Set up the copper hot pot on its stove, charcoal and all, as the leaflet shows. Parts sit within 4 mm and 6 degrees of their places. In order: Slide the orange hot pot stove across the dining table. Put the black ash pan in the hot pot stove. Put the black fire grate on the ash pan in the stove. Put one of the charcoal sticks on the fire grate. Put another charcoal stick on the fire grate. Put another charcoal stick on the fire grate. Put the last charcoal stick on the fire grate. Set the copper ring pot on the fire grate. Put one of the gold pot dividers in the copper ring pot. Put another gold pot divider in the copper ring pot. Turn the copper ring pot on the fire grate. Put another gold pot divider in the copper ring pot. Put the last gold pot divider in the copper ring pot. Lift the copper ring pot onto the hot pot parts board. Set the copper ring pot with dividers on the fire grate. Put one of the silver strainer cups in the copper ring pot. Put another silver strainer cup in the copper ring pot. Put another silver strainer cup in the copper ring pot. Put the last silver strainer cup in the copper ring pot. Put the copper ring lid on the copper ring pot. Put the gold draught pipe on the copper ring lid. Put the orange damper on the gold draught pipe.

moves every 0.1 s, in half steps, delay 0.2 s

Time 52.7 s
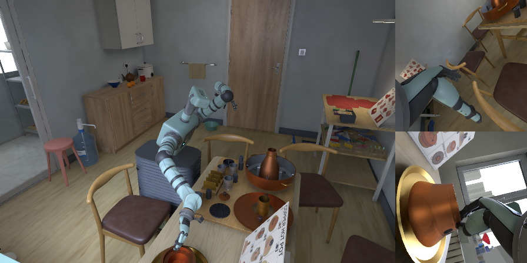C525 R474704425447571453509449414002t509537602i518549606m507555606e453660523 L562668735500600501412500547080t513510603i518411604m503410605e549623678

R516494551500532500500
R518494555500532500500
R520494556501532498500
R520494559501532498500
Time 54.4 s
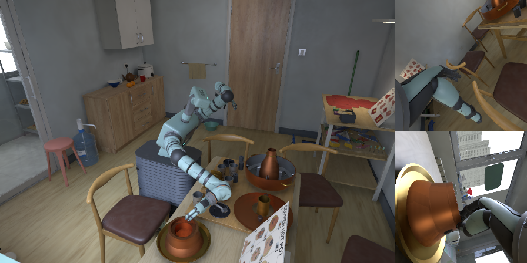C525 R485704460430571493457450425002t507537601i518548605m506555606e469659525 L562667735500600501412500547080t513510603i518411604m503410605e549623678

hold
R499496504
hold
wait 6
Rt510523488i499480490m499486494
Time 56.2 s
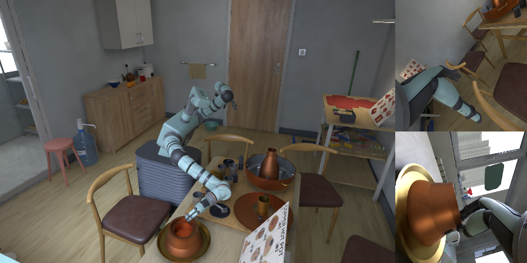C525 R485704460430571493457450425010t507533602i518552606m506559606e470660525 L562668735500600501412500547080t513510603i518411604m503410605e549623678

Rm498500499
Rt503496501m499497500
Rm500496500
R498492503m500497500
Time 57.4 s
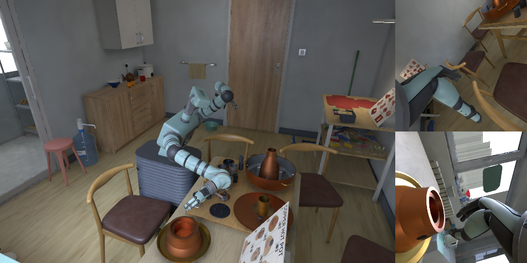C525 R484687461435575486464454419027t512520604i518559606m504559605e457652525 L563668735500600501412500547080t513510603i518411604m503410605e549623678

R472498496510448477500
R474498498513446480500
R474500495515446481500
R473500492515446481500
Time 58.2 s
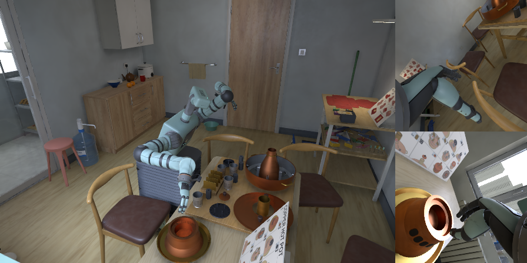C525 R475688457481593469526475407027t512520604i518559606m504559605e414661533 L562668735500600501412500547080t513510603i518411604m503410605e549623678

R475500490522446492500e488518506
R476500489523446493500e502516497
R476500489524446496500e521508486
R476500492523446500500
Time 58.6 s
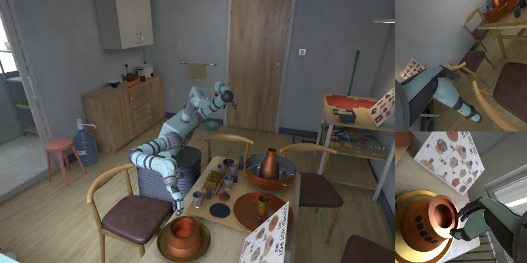C525 R470690455495598480557486419027t512520604i518559606m504559605e410666535 L562668735500600501412500547080t513510603i518411604m503410605e549623678

R481508492522450502500
R485512493519456502500
R488516496512472501500
R493518499504488501500
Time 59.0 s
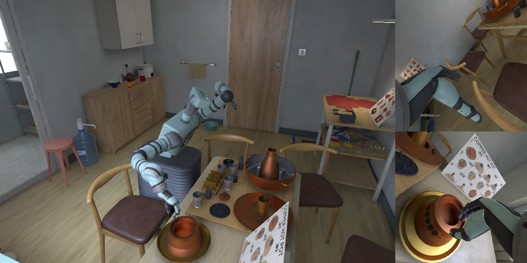C525 R466692453500600497584498445027t512520604i518559606m504559605e419663531 L562668735500600501412500547080t513510603i518411604m503410605e549623678

R496512505
hold
hold
hold
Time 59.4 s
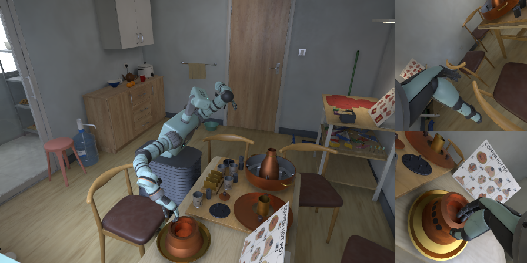C525 R465696453500600500589500453027t512520604i518559606m504559605e421663530 L562668735500600501412500547080t513510603i518411604m503410605e549623678

R503512502500498500500
R503526502
R502530501
R500526503
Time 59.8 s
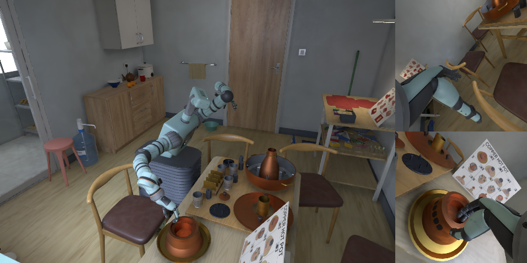C525 R466698453500600500589500454027t512520604i518559606m504559605e421663530 L562668735500600501412500547080t513510603i518411604m503410605e549623678

R499512504
hold
hold
R499496504
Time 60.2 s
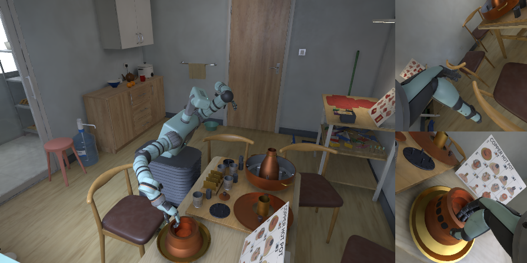C525 R466703453500600500589500454027t512520604i518559606m504559605e421664530 L562668735500600501412500547080t513510603i518411604m503410605e549623678

Rt500502500i500496500m500497500
Rt500504500i500494500m500495500
Ri500494500m500495500
Rt500504500i500494500m500495500
Rt500504500i500494500m500495500
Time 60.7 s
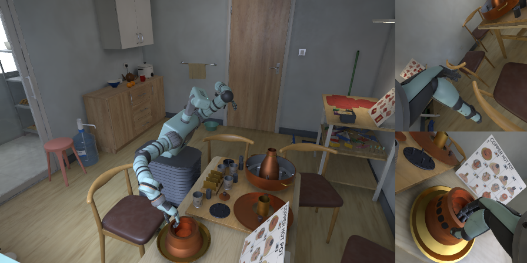C525 R466703453500600500589500454020t512523604i518554606m504555605e420664530 L562668735500600501412500547080t513510603i518411604m503410605e549623678

Ri500493500m500495500
Rt500504500i500493499m500495500
Rt500504500i500498499m500495500
R498496503t500504500m500495500
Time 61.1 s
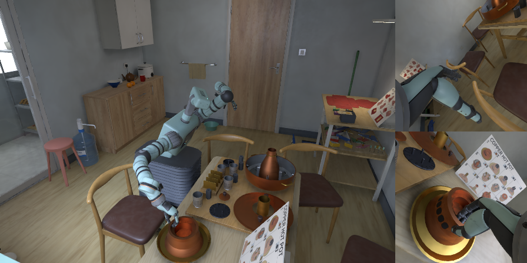C525 R466703453500600500589500454009t513527604i518548606m504549606e421664530 L562668735500600501412500547080t513510603i518411604m503410605e549623678

Rt500501500i499497499m500499499
Rt501512496i499488496m500496497
Rt503523490i498481492m500491495
Rt504530484i498477488m500488494
hold
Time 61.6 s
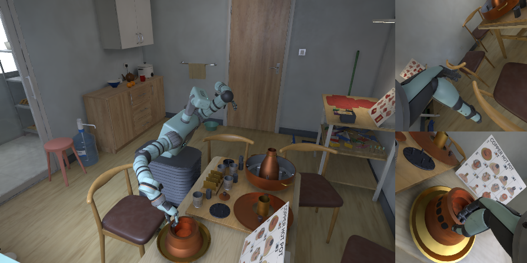C525 R466703453500600500589500454005t513530604i519547606m504548605e421664530 L562668735500600501412500547080t513510603i518411604m503410605e549623678

hold
R498496509500506500500
R498496516500512500500
R497496523500518500500
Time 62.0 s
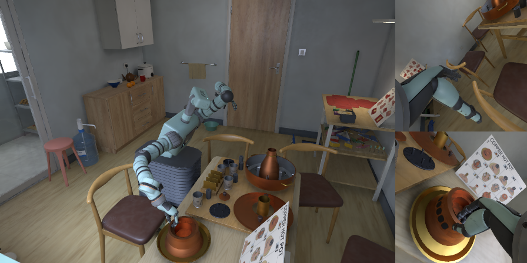C525 R466703453500600500587500451004t512531604i518547605m502548605e420664530 L562668734500600501412500547080t513510603i518411604m503410605e549623678

R497496533499522502500
R498496542499524502500
R500496546500522500500
R502496540503516500500
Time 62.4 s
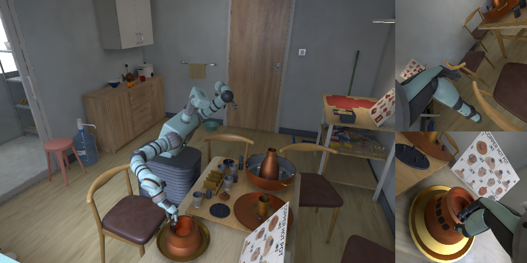C525 R466703458500600499578500437004t510531603i518547605m502549606e411666535 L562667734500600501412500547080t513510603i518411604m503410605e549623678

R502496530503508500500
R501496518
hold
R500496510500500500500
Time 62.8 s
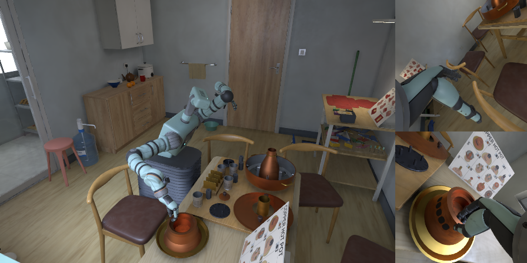C525 R466703462500600500574500433004t511531603i518547605m502549606e407666538 L562667734500600501412500547080t513510603i518411604m503410605e549623678

R500496510
hold
R499494504500500500500
hold
hold
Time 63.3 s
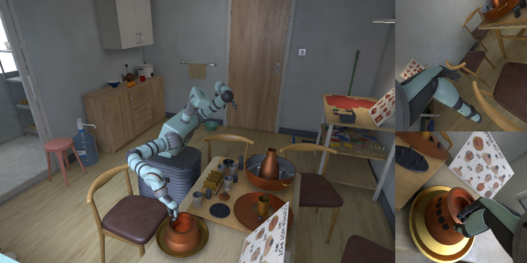C525 R466703462500600499574499433004t511531603i518547605m502548606e407666538 L562668735500600501412500547080t513510603i518411604m503410605e549623678

hold
R499494504
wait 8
Rt502517493i499487495m501494497
Rt500502500i500499500m500499500
Rt500499500i500501500m500501500
R499496502t500499500i500501500m500502500
R499496502t501498499i500501499m500502499
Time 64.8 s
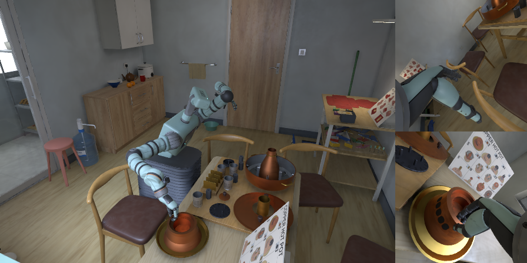C525 R466703462500600499574499433008t511529604i518549606m502549606e407666538 L562668735500600501412500547080t513510603i518411604m503410605e549623678

Ri500502500m500502500
Rt501492500i500509499m500507500
Rt501491501i500510500m501509500
Rt501493501
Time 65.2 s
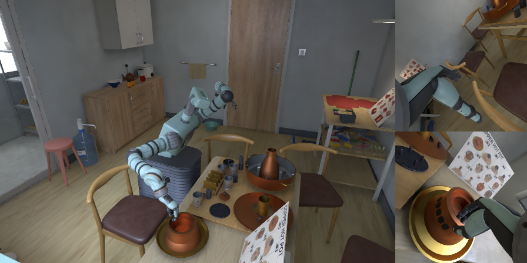C525 R466703462500600499574499433011t511527603i518551606m502552606e407666538 L562668735500600501412500547080t513510603i518411604m503410605e549623678

hold
Ri500501500m501501500
hold
hold
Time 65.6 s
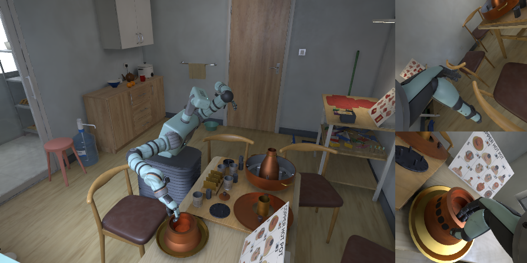C525 R466703462500600499574499433028t512519604i518560605m503560605e407666538 L562668735500600501412500547080t513510603i518411604m503410605e549623678

hold
R499486504
R501466508
R502448514502498501500
R508438519
R519446535500494500500
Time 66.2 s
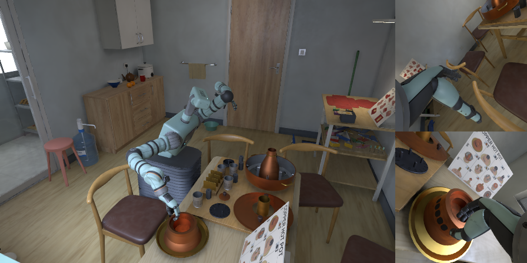C525 R466699463500600500574500433028t512519604i518560605m504560605e407664538 L562668735500600501412500547080t513510603i518411604m503410605e549623678

R535466560500486500500e492502507
R546486578500482500500e488508509
R551498590500480500500e488504509
R555500596501478498500e489502507
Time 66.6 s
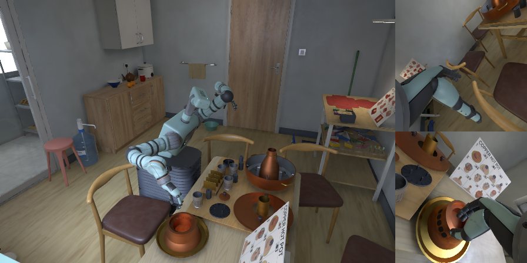C525 R473690475500600499580500440028t512519604i518560605m504560605e405664539 L562668735500600501412500547080t513510603i518411604m503410605e549623678

R556502597503478500500e495500504
R556502597503478500500e501498498
R556504597503478500500e506498495
R558502598501476498500e512496491
